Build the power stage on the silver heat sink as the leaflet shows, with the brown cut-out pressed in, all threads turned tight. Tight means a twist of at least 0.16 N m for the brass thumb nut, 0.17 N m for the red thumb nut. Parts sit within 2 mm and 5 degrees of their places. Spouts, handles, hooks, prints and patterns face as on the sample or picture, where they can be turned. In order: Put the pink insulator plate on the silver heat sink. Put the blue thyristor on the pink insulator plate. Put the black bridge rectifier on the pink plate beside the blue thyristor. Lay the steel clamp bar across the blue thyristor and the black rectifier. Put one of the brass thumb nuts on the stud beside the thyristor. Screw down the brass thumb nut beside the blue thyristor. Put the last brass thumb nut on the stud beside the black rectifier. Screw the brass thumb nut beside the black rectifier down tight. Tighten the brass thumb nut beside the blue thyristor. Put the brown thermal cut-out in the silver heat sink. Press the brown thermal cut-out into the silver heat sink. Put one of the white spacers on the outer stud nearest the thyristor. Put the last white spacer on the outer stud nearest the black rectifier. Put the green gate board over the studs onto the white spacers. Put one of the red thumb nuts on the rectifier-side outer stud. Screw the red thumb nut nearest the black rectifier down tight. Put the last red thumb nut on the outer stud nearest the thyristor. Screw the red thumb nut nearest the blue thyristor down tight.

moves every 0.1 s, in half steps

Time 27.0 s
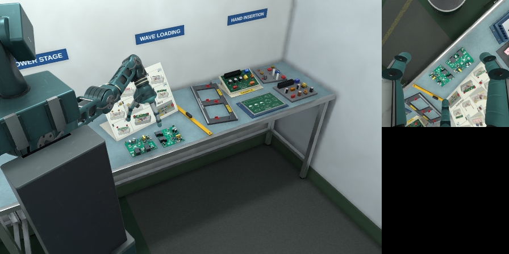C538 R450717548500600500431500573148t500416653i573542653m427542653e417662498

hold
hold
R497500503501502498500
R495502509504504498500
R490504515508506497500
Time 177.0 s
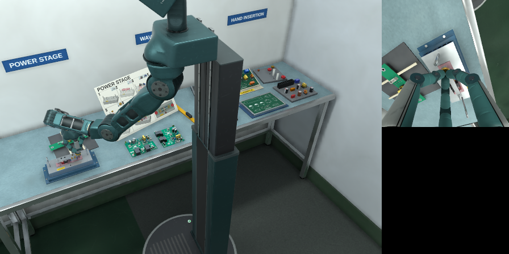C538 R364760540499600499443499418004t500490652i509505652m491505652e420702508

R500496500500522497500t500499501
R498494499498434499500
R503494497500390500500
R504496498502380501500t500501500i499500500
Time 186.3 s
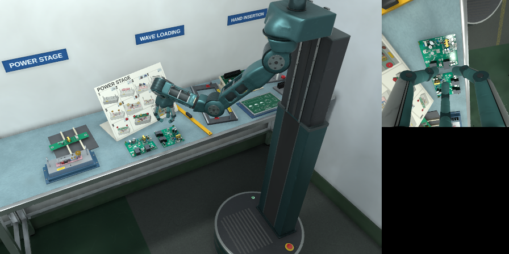C538 R472748585500600499477499403033t500476652i521512653m478513653e527705550

B425500500
B426500500
B428500500
B429500500
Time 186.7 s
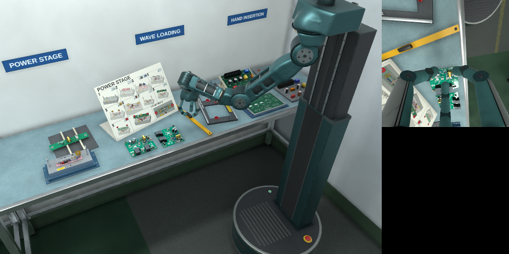C538 R498748596500600499477499403033t500476652i521512653m478513653e556705563

B431500499
B433500499
B436500500
B439500500
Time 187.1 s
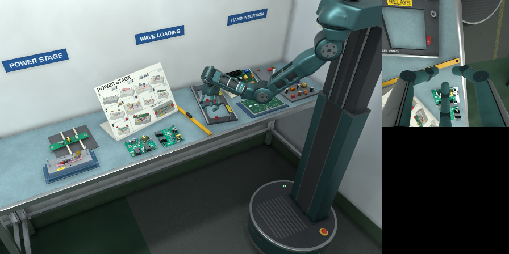C538 R528748608500600499477499403033t500476652i521512653m478513653e583705574

B443500500
B446500500
B450500500
B454500500
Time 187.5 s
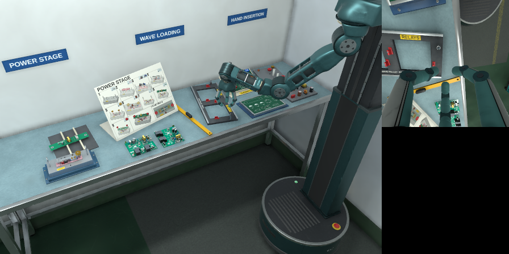C538 R549748617500600499477499403033t500476652i521512653m478513653e605705583

B458500500
B463500500
B468500500
B473500500
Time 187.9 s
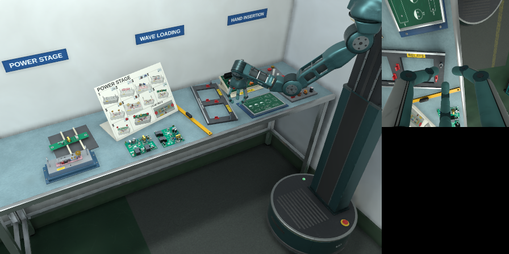C538 R563748623500600499477499403033t500476652i521512653m478513653e620705590

B479500500
B484500500
B489500500
B494500500
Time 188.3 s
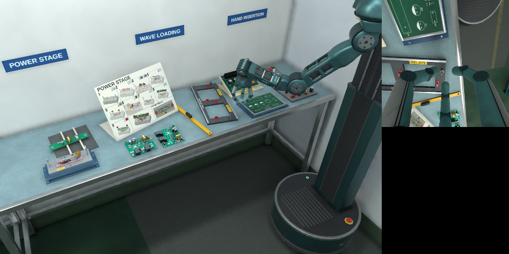C538 R569748626500600499477499403033t500476652i521512653m478513653e627705593

B499500496
B500500486
B500500472
R500500503 B500500459
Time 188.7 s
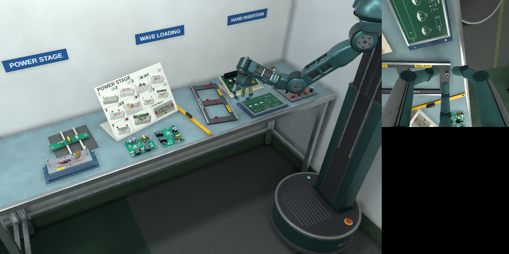C538 R571748632500600500471500404033t500476652i521512653m478513653e628705596

B500500447
B500500437
R502500501 B500500431
R502500501 B500500427
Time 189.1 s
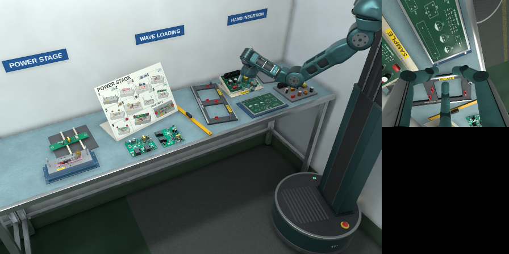C538 R583748657500600499454499411033t500476652i521512653m478513653e631704609

B500500425
B500500425
B500500429
B500500436
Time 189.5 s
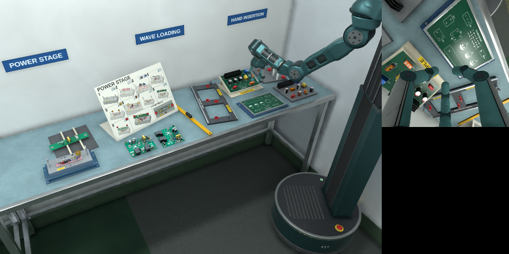C538 R599748678500600499437499422033t500476652i521512653m478513653e637705623

B500500444
B500500454
B500500467
R497500497 B500500480
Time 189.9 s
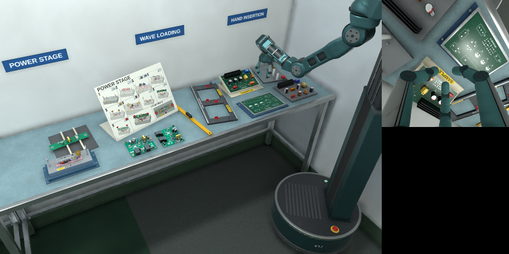C538 R614748692500600499426499432033t500476652i521512653m478513653e643705632

B501500492
B504500492
R498498499 B511500482
B518500468
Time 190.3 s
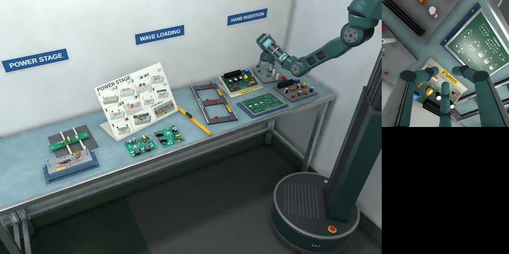C538 R615747695499600500424499435033t500476652i521512653m478513653e643705634

R497502503 B524499457
B529499447
R500502503 B534498439
B538498432
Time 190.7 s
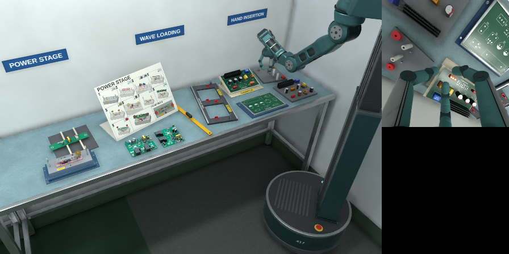C538 R622748713500600500414499449033t500476652i521512653m478513653e639705646

B541497426
B543497423
R500502503 B544497422
B544497424
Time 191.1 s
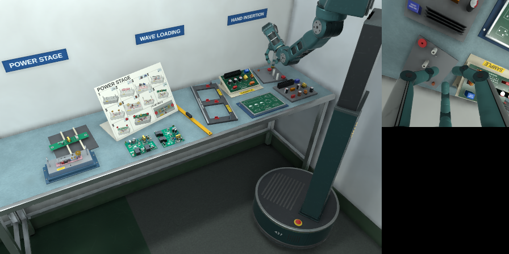C538 R635748733500600500405499470033t500476652i521512653m478513653e637705664

B543497425
B540497429
B536498435
B532498443
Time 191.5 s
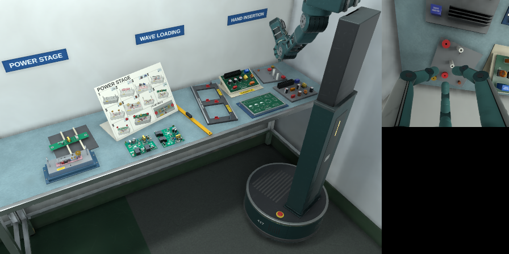C538 R651748749499600500400499490033t500476652i521512653m478513653e639704681

B527498452
R500498497 B521499462
B515499475
B509499486
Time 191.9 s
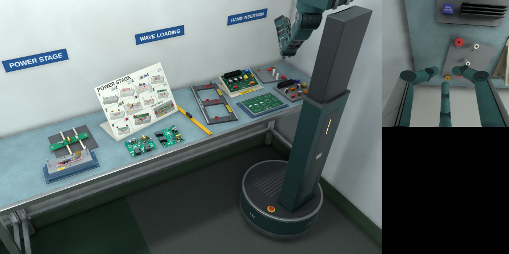C538 R660748755499600500400499501033t500476652i521512653m478513653e641705690

R498498496
hold
hold
R500500500
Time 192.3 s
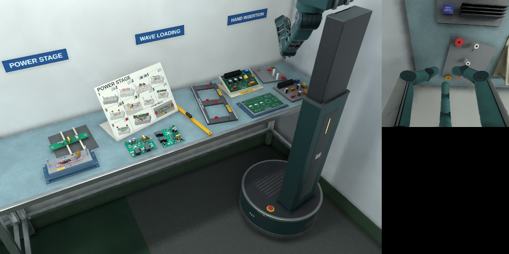C538 R660748755499600500400499501033t500476652i521512653m478513653e641705691

hold
hold
hold
hold
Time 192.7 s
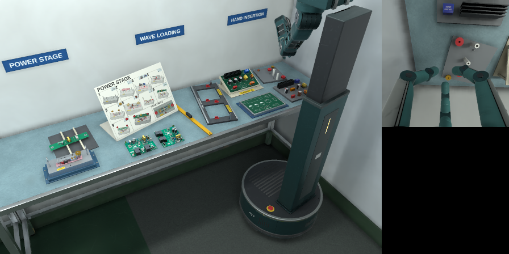C538 R660748755499600500400499501033t500476652i521512653m478513653e641705691

R499502502500496500500 B500500500
R495508506500488500500
R488516514500478500500
R483522520500468500500
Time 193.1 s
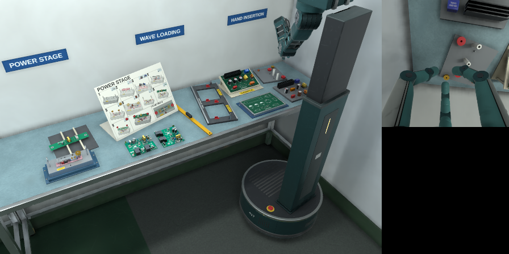C538 R658750757499600499401499489033t500476652i521512653m478513653e640705691

R478530526501456498500
R474536530501448498500
R473538535502444501500
R473540535502442501500
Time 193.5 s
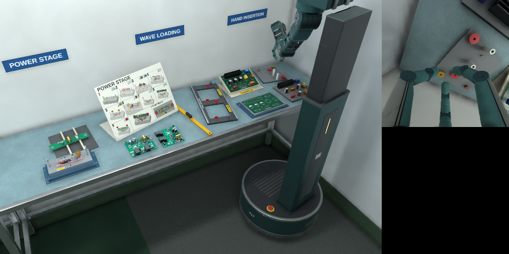C538 R653758764500600499412499452033t500476652i521512653m478513653e639705690

R473540535503442500500
R471540533503444500500
R475532529502454501500
R481524523500462500500
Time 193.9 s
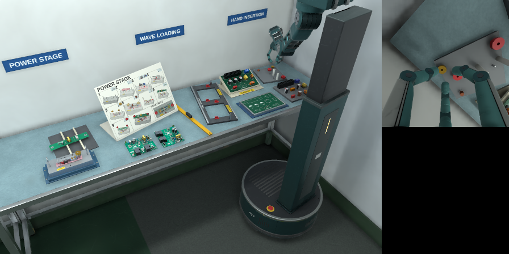C538 R647766771500600499436500423033t500476652i521512653m478513653e638705691

R489516517502474501500
R492512509502484501500
hold
hold
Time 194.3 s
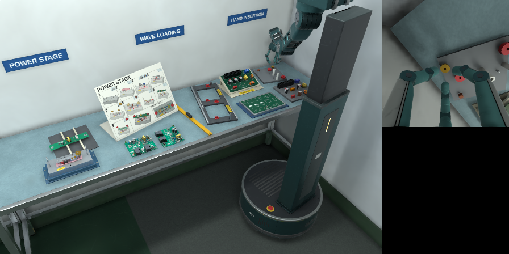C538 R646768772500600500445500417033t500476652i521512653m478513653e638704692

hold
R500500500
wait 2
R500504500
R500510500
R500518500
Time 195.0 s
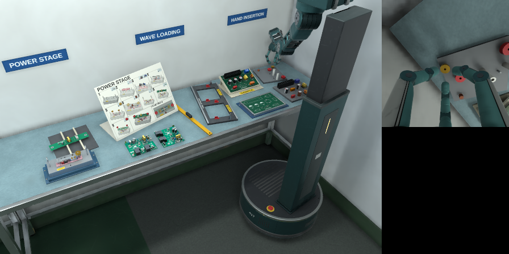C538 R646768772500600500445500417033t500476652i521512653m478513653e638704692

R502526501
R502530501
R502528501
R500522500
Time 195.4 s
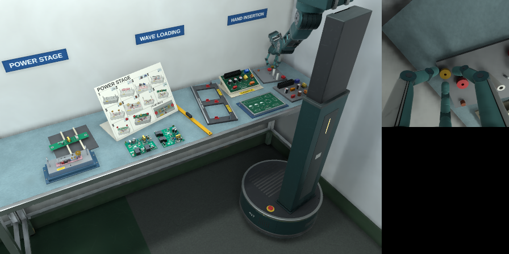C538 R646775773500600500445500417033t500476652i521512653m478513653e638702694

R500514500
hold
hold
hold
Rt500505500i495497500m505497500
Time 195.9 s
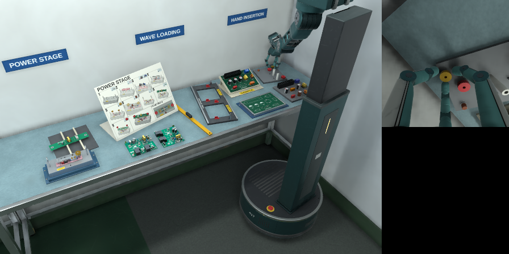C538 R646776773500600500445500417033t500476652i521512653m478513653e638702694

hold
Rt500505500i495497500m505497500
Rt500505500i495497500m505497500
Rt500501500i498499499m502499499
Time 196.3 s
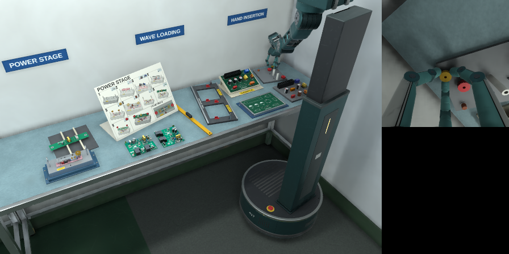C538 R646776773500600500445500417022t500481653i517510653m483510653e638702694

Rt500503498i494497497m506497497
Rt500506496i491495494m510494494
Rt500508496i489494494m511493494
R500494500
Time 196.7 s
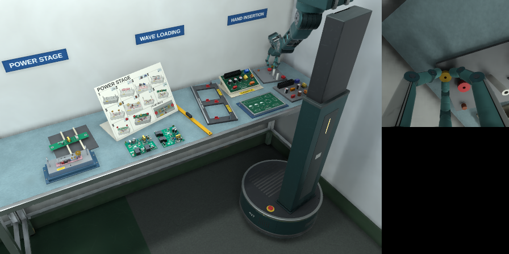C538 R646776773500600500445500417019t500482652i515509652m484509652e638702694

R498486499
R490474494500496500500
R472462484500492500500
R450450473500490500500
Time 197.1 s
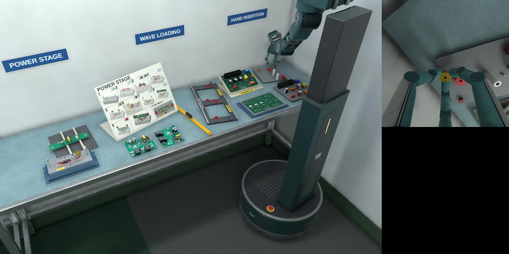C538 R643771771500600500447500415019t500482652i515509652m484509652e637705690

R429444460498486499500
R415442454498482499500
R410442452500480500500
R408442451500478500500
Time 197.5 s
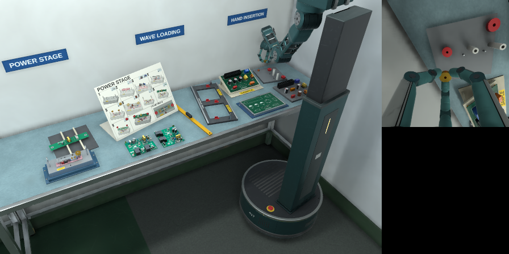C538 R626759762501600501458501409019t500482652i515509652m484509652e631711681

R410444452499476502500
R417448456497478500500
R430456462497482500500
R448468472499486502500
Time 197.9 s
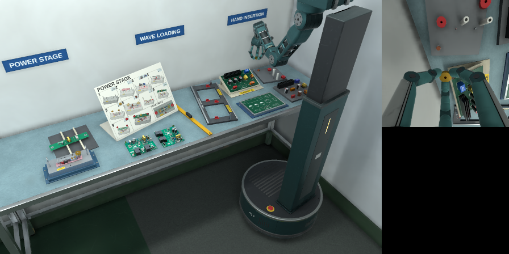C538 R609748752501600500472500404019t500482652i515509652m484509652e624713676

R466480481499492502500
R481488492500496500500
hold
hold
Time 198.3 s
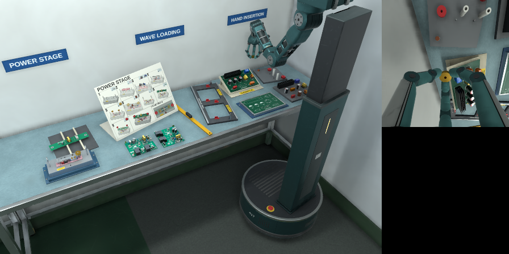C538 R604745749501600500477501403019t500482652i515509652m484509652e623713676

R502500501499500502500
hold
R500500500
B500500502
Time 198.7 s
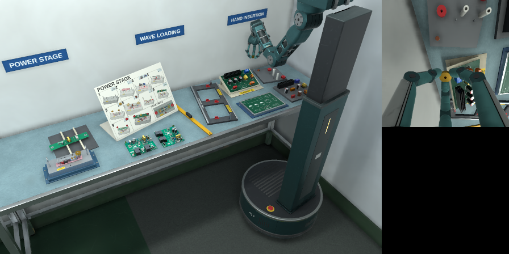C538 R604745749500600500477500403019t500482652i515509652m484509652e623713676

B498500507
B497500515
B495500524
Ri491495496m511493494 B493500532
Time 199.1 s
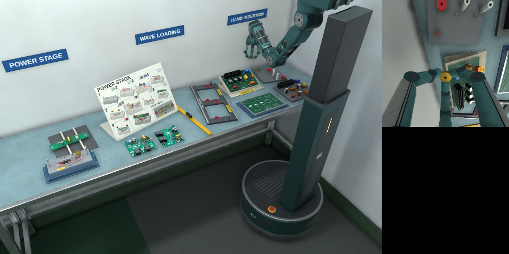C538 R600745747500600500481500402019t500482652i515509652m484509652e621713674

B491500539
R498498499 B490500545
B489499552
R498500499 B487499558
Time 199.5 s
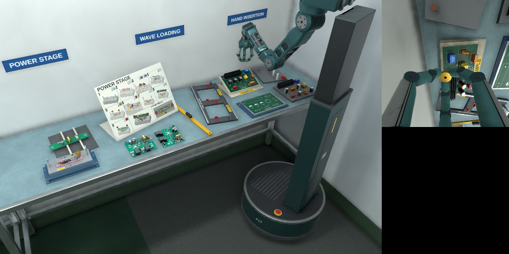C538 R585745735500600500494500400019t500482652i515509652m484509652e617713666

B486499564
B485499568
B484499573
B483499576
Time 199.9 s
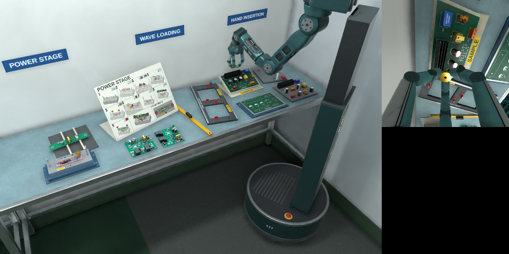C538 R567745714500600500514500401019t500482651i515509652m484509652e612713653

B483499579
R501500498 B482499582
B482498584
B482498584
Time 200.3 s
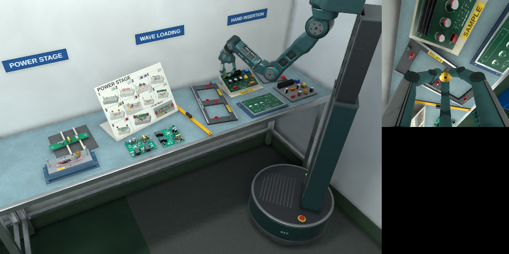C538 R551745685500600500538500408019t500482651i515509652m484509652e610713637

R500498500 B482498583
B482498582
B482498580
B483498577
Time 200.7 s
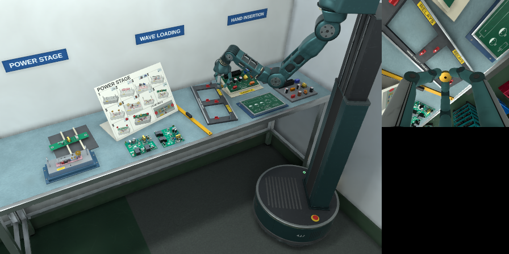C538 R544745656500600500557500418019t500482651i515509652m484509652e612713620

B484498574
B485499571
B485499566
B486499562
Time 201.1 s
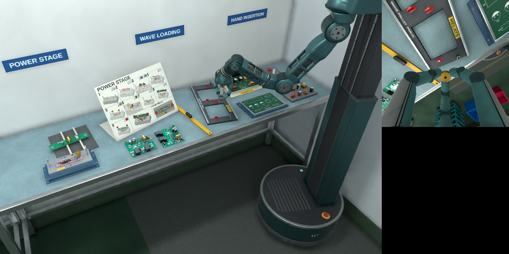C538 R543745624500600500576500435019t500482651i515509652m484509652e617713607

B488499556
B490499549
B491499542
R499500502 B492499536
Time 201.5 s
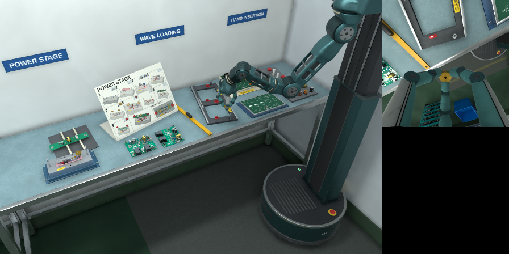C538 R547745603500600500585500447019t500482651i515509652m484509652e622713598

B494499529
R500500503 B496499520
B498499512
hold
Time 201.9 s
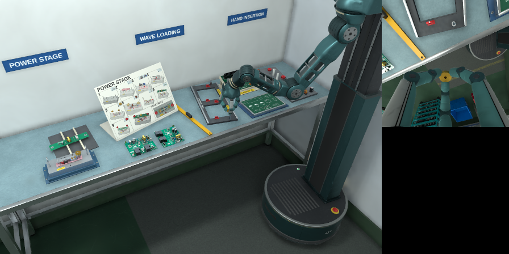C538 R549745596500600500588500452019t500482651i515509652m484509652e625713595

B503499502
R499500502 B509499502
B515499504
B521500507
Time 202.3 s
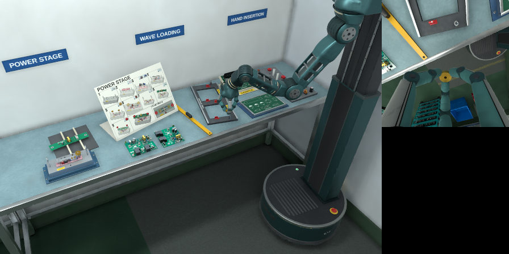C538 R547745596500600500588500452019t500482651i515509652m484509652e621713594

B526500509
B532500510
B537500511
B542500513
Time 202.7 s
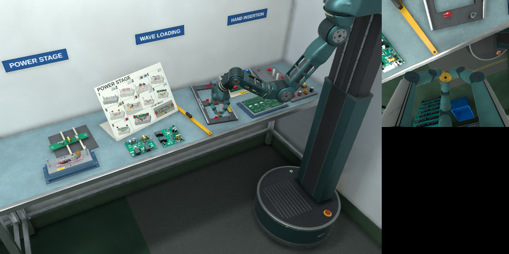C538 R534745589500600500588500453019t500482651i515509652m484509652e609713588

B547501513
B552501514
B556501513
B559501512
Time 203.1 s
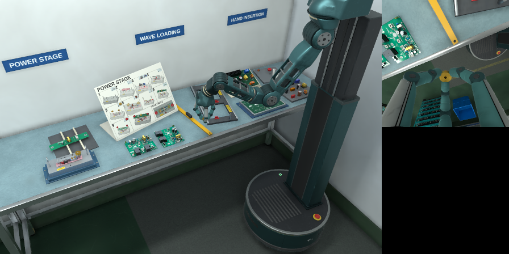C538 R516745579500600500589500455019t500482651i515509652m484509652e589713579

B563502513
B566502513
B568502511
B571502510
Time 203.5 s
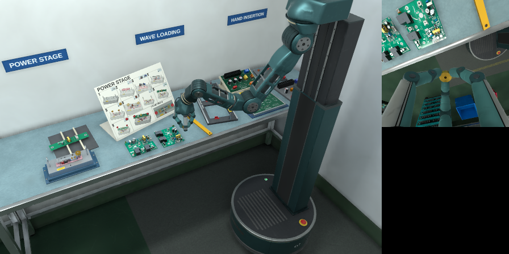C538 R488745561500600500591500459019t500482651i515509652m484509652e564713565

B572502511
B573502510
B574502509
B575501508
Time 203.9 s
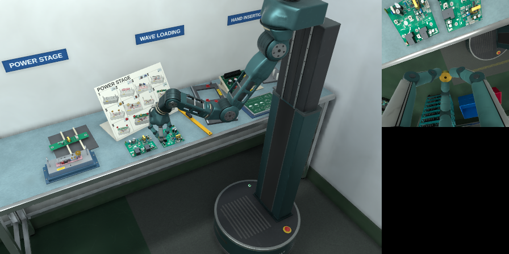C538 R464745545500600500592500462019t500482651i515509652m484509652e536713549

B574501508
B573501509
B572501510
B571501509
